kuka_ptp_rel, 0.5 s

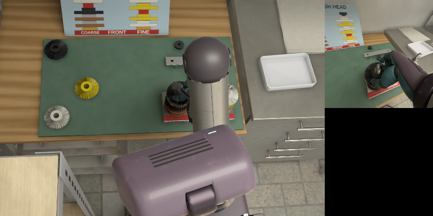R joints -11 34 -15 144 -1 -44 55, 429 0 170, 33 37 -87, 75 -67 0, 33, tips 15 13 124, 15 80 126, 6 44 73, -10 40 64, -22 40 57. Torso joints 845. Base. Camera -134 249 1411, 37 -13 -92, -15 -99 8

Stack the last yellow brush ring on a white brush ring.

PTP_REL {A1 -6.05, A2 -14.64, A3 -1.19, A4 -0.90, A5 3.91, A6 15.30, A7 -5.72}
GRIP(32.3)
SET_thumb({thumb_x -0.1, thumb_y 1.4, thumb_z 0.0})
SET_little({little_x -0.3, little_y -0.1, little_z 1.4})
